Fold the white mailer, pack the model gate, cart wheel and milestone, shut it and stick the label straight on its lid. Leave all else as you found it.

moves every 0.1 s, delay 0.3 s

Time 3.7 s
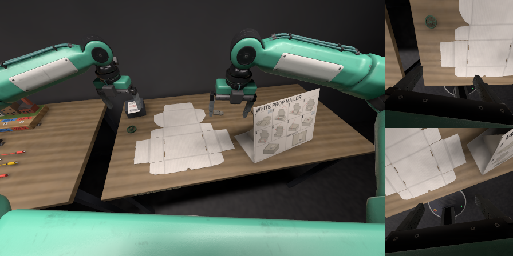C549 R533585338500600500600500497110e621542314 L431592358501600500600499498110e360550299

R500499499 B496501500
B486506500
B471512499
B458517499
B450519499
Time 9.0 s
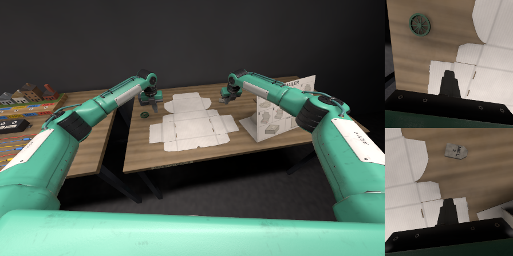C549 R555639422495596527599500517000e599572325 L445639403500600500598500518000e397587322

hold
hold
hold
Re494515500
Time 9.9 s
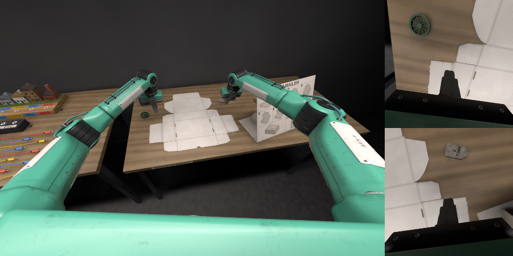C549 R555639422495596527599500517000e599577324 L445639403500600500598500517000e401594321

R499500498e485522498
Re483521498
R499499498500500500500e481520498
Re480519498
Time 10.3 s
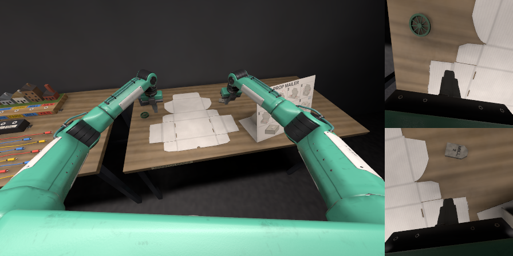C549 R555639422495596527599500517000e596587322 L445639403500600500598500517000e401594321

Re479518498
Re481514499
hold
hold
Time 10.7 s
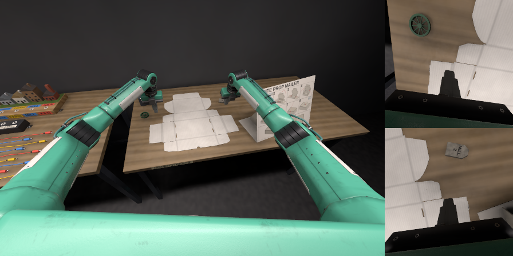C549 R555640422495596527599500517000e590597320 L445639403500600500598500517000e401594321

R501499499
hold
hold
R500511501 L499513501
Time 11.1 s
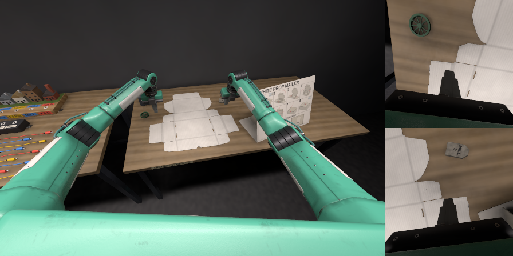C549 R555640422495596527599500517000e586601320 L445639403500600500598500517000e401594321

R499523502501499500500 L498526503
R499530503502500500500 L498532504
R499530503502500501500 L498530505
R499529503502500501500 L498531504
R499528502 L497530504
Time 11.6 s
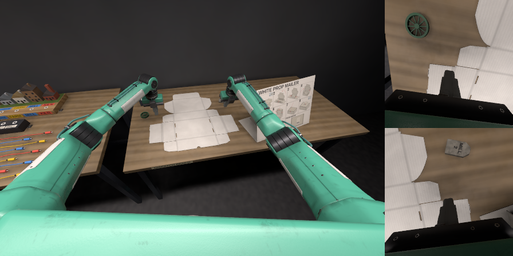C549 R555646423495596528598500518000e585602319 L445647404500600500598500518000e402596321

R500525499 L499526500
R500522496 L501522496
R501513496 L500513496
hold
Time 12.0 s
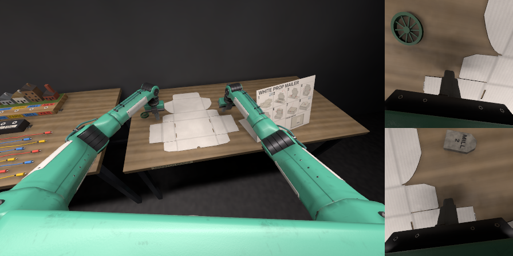C549 R554659425494595530599500517000e582605318 L444660406500600499598500517000e406600320

hold
R501501495500500500500 L501501495
R502501490 L502500490
R504501479 L504500479
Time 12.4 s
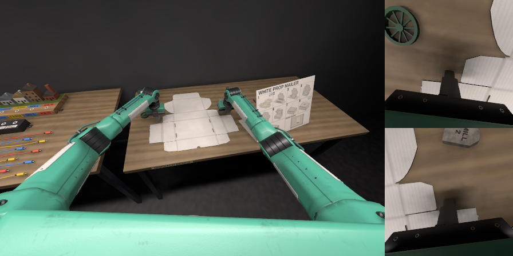C549 R554664425494595530598500517000e580607318 L444665406500600500598500517000e407603320

R506501469 L505500469
R507501465 L506500465
R507501466 L506500466
R506501467 L505500468e484506487
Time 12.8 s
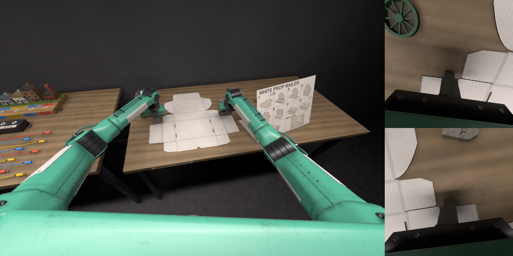C549 R555663417494595532598500517000e588613311 L445664399500600500598500518000e402606315

R506501467 L505500468
R506501467 L506500467
R506501468 L506500469
R504501479 L503500480
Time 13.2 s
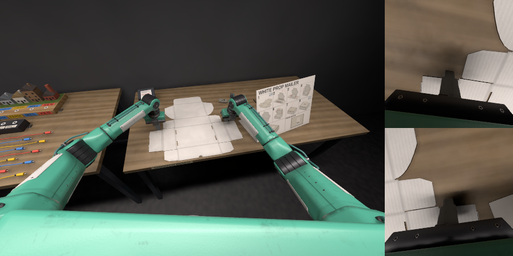C549 R557663406494595532598500517000e595619304 L447664387500600501598500518000e395609310

R502501491
hold
hold
R497485492501495498540 L507486500500505500540
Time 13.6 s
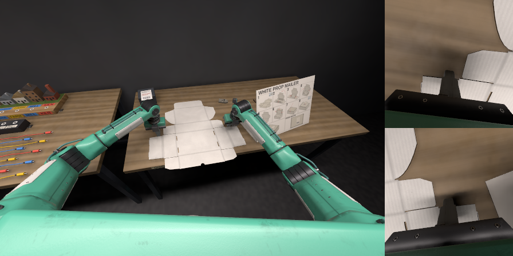C549 R559663396494595532598500517000e602624296 L449665377500600500598500518000e390611305

R494471483505489496540 L515474499500512500540
R492469469510479493540 L525477494501523500540
R490479456514470490527e538498471 L533489489500534500540
R488485450516466489500 L539495487500539500540
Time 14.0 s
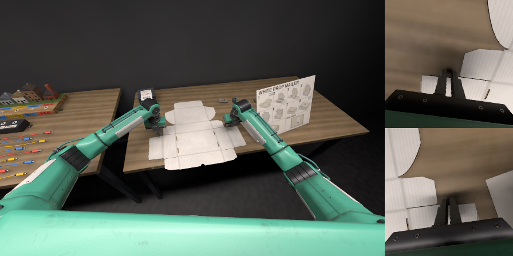C549 R558660394495594532597498522017e604623295 L451661377500600500599500512021e390611305

R487487448516465489500 L541497487500540500533
R486488448516466489500 L540498487500539500500
R485488447516466489500 L540498486500540500500
R483494448515467489500 L540498486500539500500e522493515
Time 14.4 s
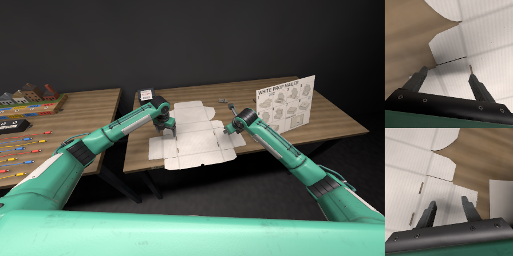C549 R554651376491587548578476558054e618622284 L465657373500600500593500464101e394608310

R481501449515468490500 L541498486499539500500
R478508450514470491500 L541498487500539500500
R477513451513472491500 L537500487500537499500
R476516452513473491500 L523512491500523499500
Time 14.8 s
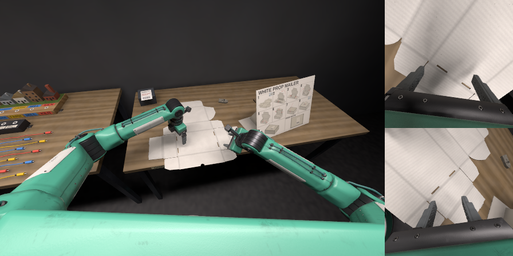C549 R547648354477577560537450578054e633618270 L483656368499600500557501418104e403606316

R476516457512475492500 L507524496500508500500
R481516479507484495500 L499525499
R487516502 L498518500
R490516515 L499509500
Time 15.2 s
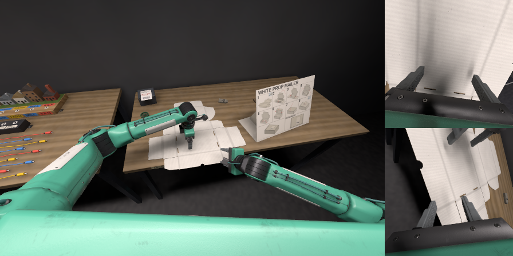C549 R537653333461569562497432573054e640615258 L495660364500600500518500402104e412605321

R490517517500500500500
R491517517 L499509500500500500500
R492514516
R495500512
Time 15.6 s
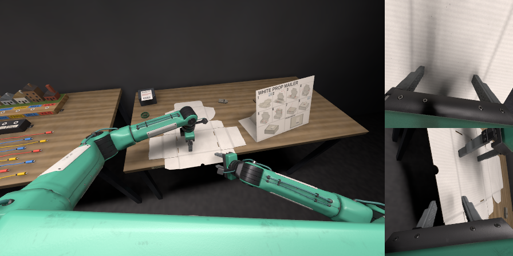C549 R532661335458567561488429570054e638618259 L496664364500600500517500402104e414608320

R498486507
R499478504
R499475505499500500495
R498476508496500499500
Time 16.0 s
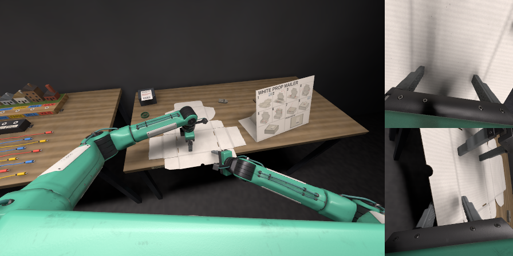C549 R529663340458567561488429570055e634621263 L496664364500600500517500402104e414608320

R498480510490501498490
R497487512481501497500
R497494514474500496489
R497500514469500495500
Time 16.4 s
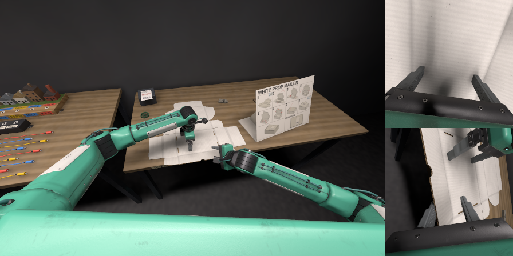C549 R529655342459571557487433573041e634618268 L495664365500600500518500402104e413608320

R498504511467500494494
R498506508468500494500
R498506507471500495491
R499503504482500497500
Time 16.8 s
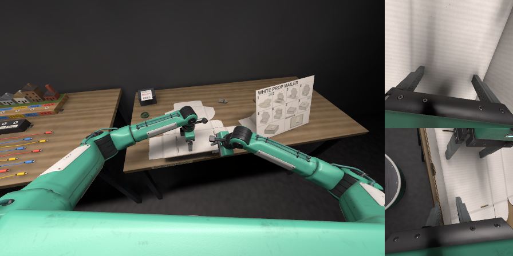C549 R528654347464590526484467593025e629613285 L495664365500600500518500402104e414608320

R500500502494500499484
hold
R500500500500501500500
hold
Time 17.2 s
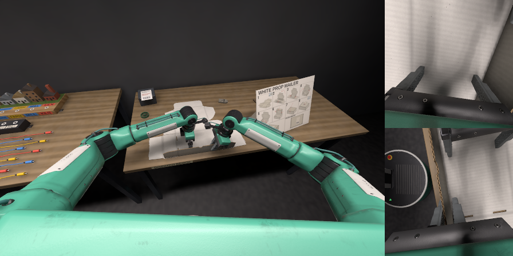C549 R528656349469595495482500598006e619610297 L496664364500600500518500402104e414608320

hold
L493488497500500500460
R500501501 L487466496500500500460
L485449497501501500460
L485448493500501500500e484477507
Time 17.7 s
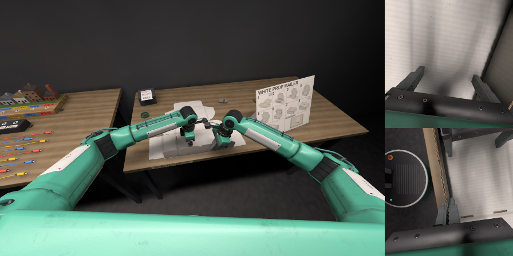C549 R528656349469595495482500598002e618610298 L495664364500600500518500402104e414608320

L484456485
L482467474
L480482462500500500470
L479495454
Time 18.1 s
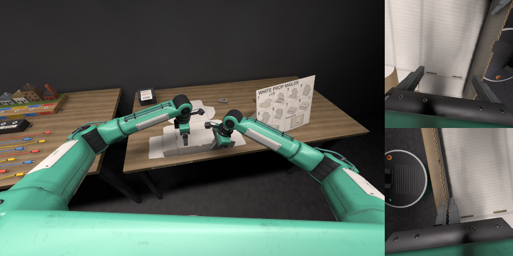C549 R528656349469595495482499598002e619610297 L489644361500600500517500401102e406601321

L479500450e470498485
L480501449e470491487
R500501498 L480502449e472493485
L481505452e477501482
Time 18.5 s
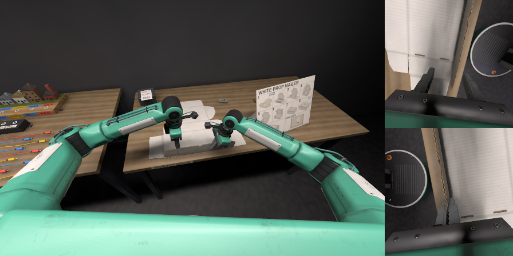C549 R528656349469595496483499598002e619610297 L481638345500600501517501401062e395599316

L487519470
L494534491
L497536504
L498527510
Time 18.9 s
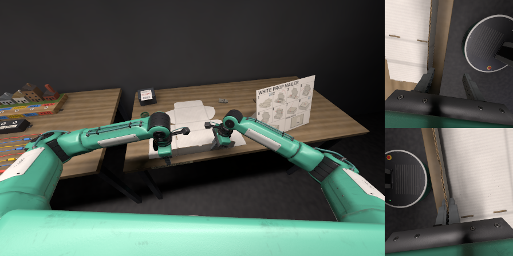C549 R528656349470595496483499598002e619610297 L473639325500600501517501401062e383597310

L498514518
L498505525
L501500530
L506499532
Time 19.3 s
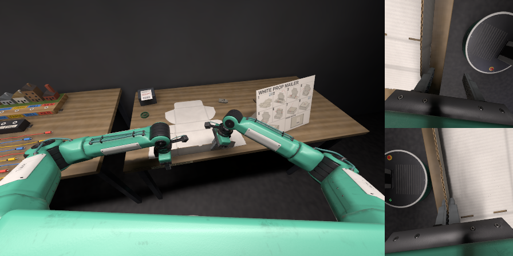C549 R528656349470595495483499598002e619610297 L471653328500600500517500401062e381602305

L513499529
L520499524500499500491
L529499515
L534499507501500500477
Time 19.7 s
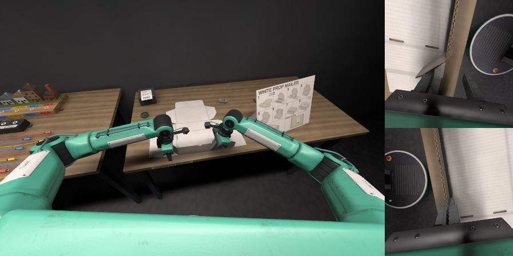C549 R528656349470595496484499599002e619610297 L473653341500600500517500401061e384601308

L531499500
L524499495500500500468
L515499492500500500500
L509499493
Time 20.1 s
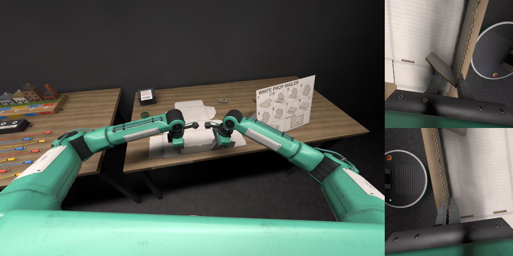C549 R528656349470595495483499599002e619610297 L485653346500600500518500402030e396602315

hold
L505497496500501499515
L504491499
L500482502
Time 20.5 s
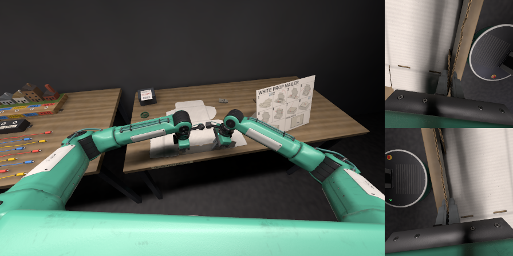C549 R529656349470595495483500599002e619610297 L490653344499600500519501402007e401604317

L495471504
L489466505498499498534
L477473512491490493500
L466483521483479487500e468496485
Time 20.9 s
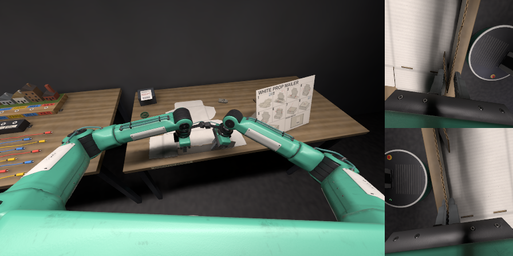C549 R528656349470595495483499599002e619610297 L490648345499600500518500402022e402603318

L461489525480474484500e466499481
L460490526479474484500
L461490525479474484500
R500498498 L462489525479474483500
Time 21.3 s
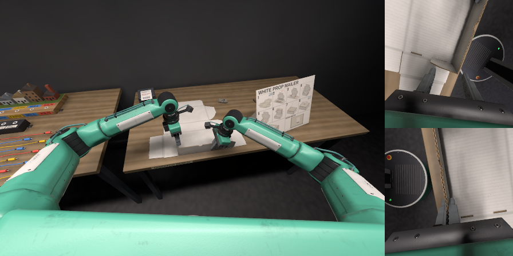C549 R528656349470595495483499599002e619610297 L480638352514598485536481409056e393599316

R500482495506500502500 L462490525479474483500
R501464493513500503500 L465492526479474484500
R502454491516499503500 L472498529479474484500
R501454491515499503500 L481505533480474484500
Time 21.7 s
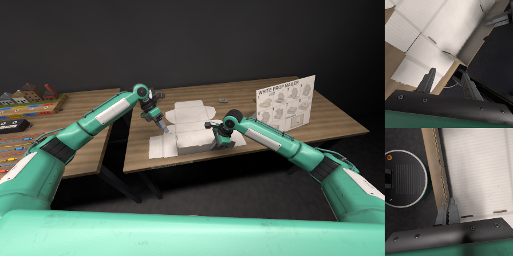C549 R528655349470595496483499599002e619610297 L463633363547582468556444439056e382600307

R501454492515500503500 L490514539479474484500
R501454493515500503500 L497519542480474485500
R502454492515500503500 L501522542480474485500
R502454491516499503500 L501522542480474484500
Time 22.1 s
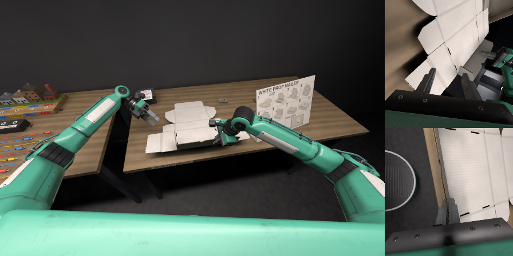C549 R528636345466592518483475595002e627605294 L452634377577556470554417484056e381603304

R502454491517499503500 L501523543479474484500
R502457492515500503500 L502522541480475485500
R501473495509500503500 L503513525488484491500
hold
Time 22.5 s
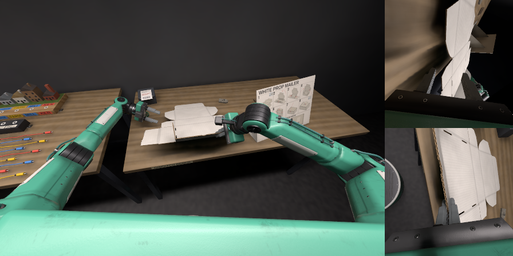C549 R529616342462584539484453587002e632600292 L450643395595528490530409528056e393610308

L501499500
R499499499501500500500
hold
R500499499
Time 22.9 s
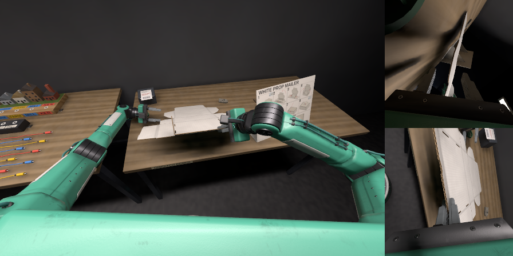C549 R529607340460578548486443581002e634597291 L451648404598517505513412546056e402612312

hold
hold
R500499498 L501498497
L501497497
L500497497
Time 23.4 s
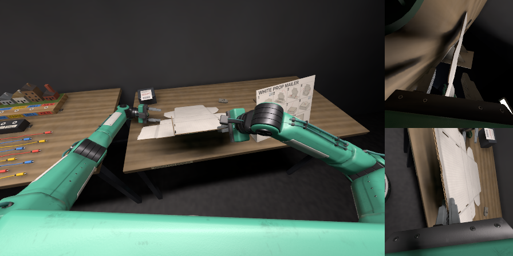C549 R529607341460578548486443581002e634597291 L451648405598517505513412546056e403612312

hold
hold
L511499500
L521500501
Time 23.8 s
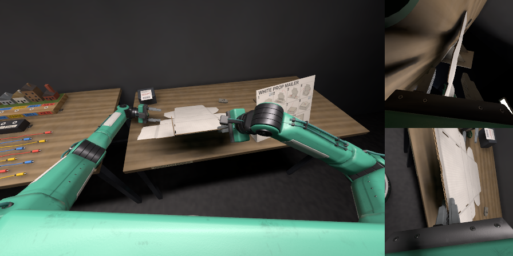C549 R529607340460578548486443581002e634597291 L451648404598517505513412546056e402612311

L526500501e511500505
L524499501500500500460
L514494500500500500460
L505490498500500500460
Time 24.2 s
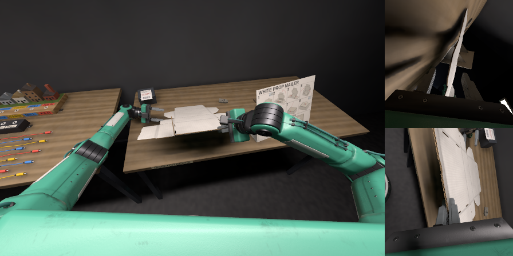C549 R529607340460578548486443581002e634597291 L456648405598517505513412546056e404613312

L499492498500500500473
R500502497 L500496498502500500500
R502519491502500500500 L501497499512500501500
R503537485504500500500 L502496499523499503500
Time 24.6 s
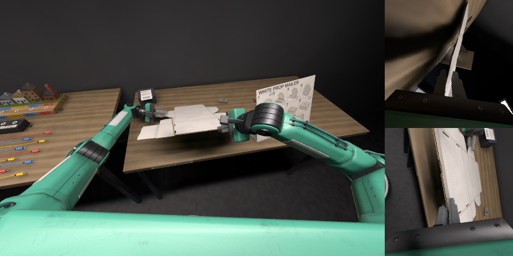C549 R529607340460578548486443581002e634597291 L461646405598517505513412546004e404613312

R502547484505500501500 L502495498530500503500
R501550487506500501500 L503493498532500503500
R500552493506500501500 L503493498533500504500e495508490
R500551499505500501500 L504493499533500504500e496507491
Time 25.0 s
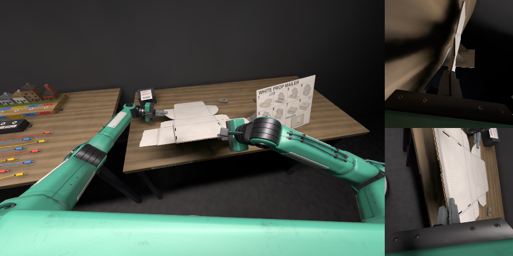C549 R530621336459575552486439578002e638603281 L462645405598518511516403519002e401616308

R498549504505500501500 L504494499531501503500e500508492
R497547507505500501500 L504496498530501503500e502509493
R496543511505500502500 L504497498528501503500
R496536512505500502500 L505495496527501503500
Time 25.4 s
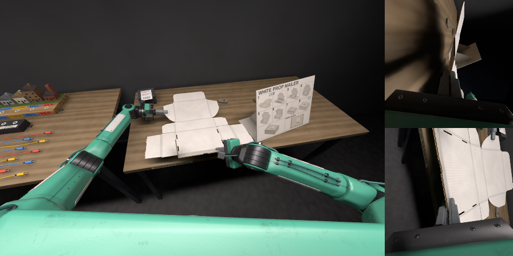C549 R531640335459572556487434574002e639610272 L462643406597517518521405479002e399619304

R496520508 L506484484530502502500
R497504503 L508471469535503502500
L510469458537505503500
L511473453537506503500e487517467
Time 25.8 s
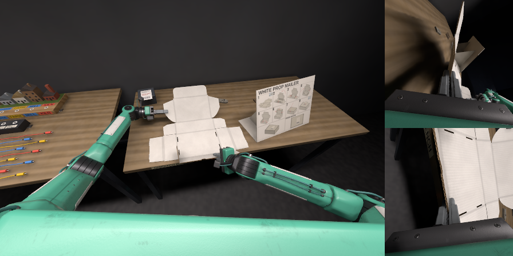C549 R530658338458567561488429570003e636618264 L463639404596513524526427437002e398624298

L512481450537507504500e489516466
L513487446539507505500e492517464
R498501502500499500500 L512495444539507506500
L512503443540507507500
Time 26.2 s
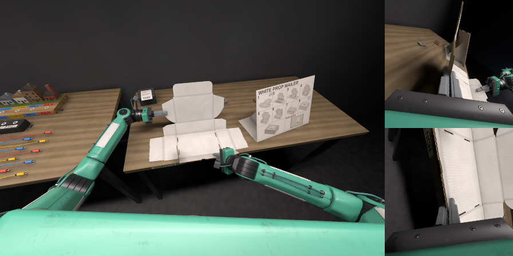C549 R530658339458567561488429570002e636618265 L466628389597506525525467409002e393630287

L512512444540505508500
L512520446540503508500
L512527451540502508500
L510527462534502507500e511512462
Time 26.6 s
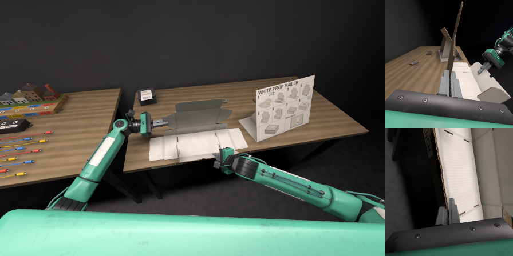C549 R530658339459567562489429569002e636618265 L470627367598503520519526405002e390638269

L505506492505501502500e500500497
R498501502498499499500 L500482524474501496500e490489533
R497500505489500497500 L496473546458501493500
R497498507478499496500 L494477553454501492500
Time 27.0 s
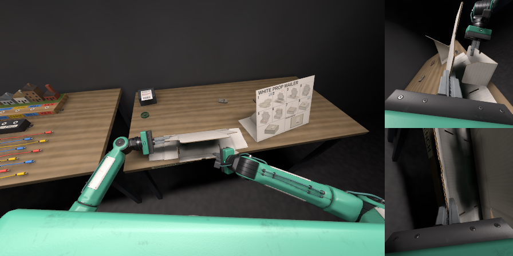C549 R530658340458566562489429569002e636618265 L472637350598502521513571431002e394645250

R497497509469499495500 L493486557452500492500
R497497509463499493500 L492495559452500492500
R497499509460499492500 L491506559452500492500
R497499508462499492500 L491513555455500492526e516476552
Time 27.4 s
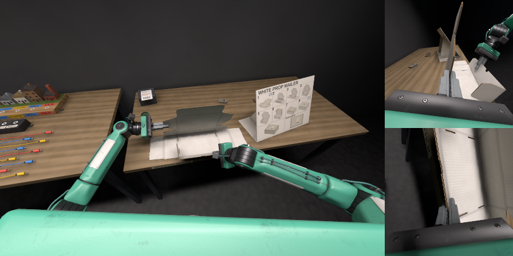C549 R529657342461583541486451586002e633613278 L469627373598503518518510402002e391636273

R498500504477499495500 L495512533471500495500e511484533
L499505511
R500501497499500499500
L498499498499501502500
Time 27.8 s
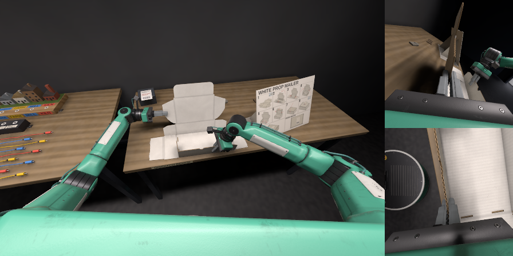C549 R529656345468595498483497599002e624608293 L466630392599503516516455412016e395629289

R499501498 L484507498495507510500
L471515497490514519495
L469523492488517523500
L476528486488517524500
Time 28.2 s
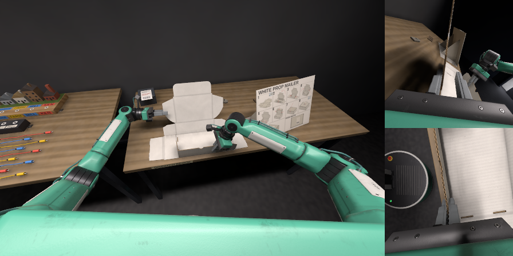C549 R529655345468595497484498599002e622608296 L465631393599506514515451414028e395627293

R500501498499499499500 L485532481489516523500
L490531479490514521500
L495520486494509513500
hold
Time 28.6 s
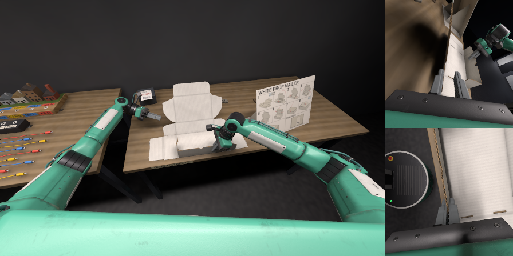C549 R529655345468595496483499599002e622608295 L453641389592538487513441420023e391615302

L500500499500501501500
L501499499
L503500498
L511505496499500500500
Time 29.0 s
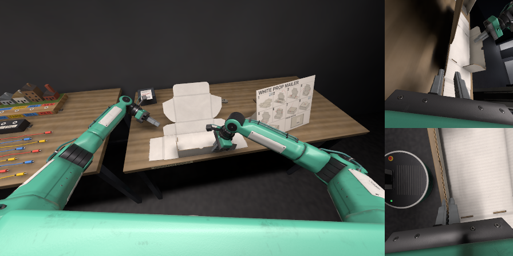C549 R528655345468595496483499599002e622608295 L451649384583550474514437423023e392611306

L520511494497500500500
L525513492
L525514491e509508499
L525514490e508508498
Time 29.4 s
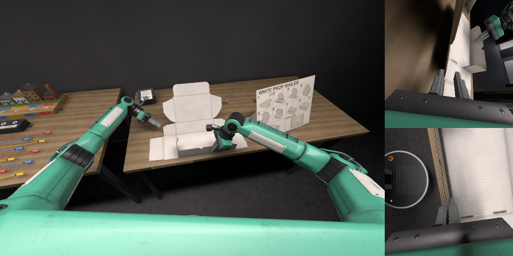C549 R529655345468595496483499599002e623608295 L454650384582550473514436424023e393612307

L523512491500500500477
L514507494
L505502497
hold
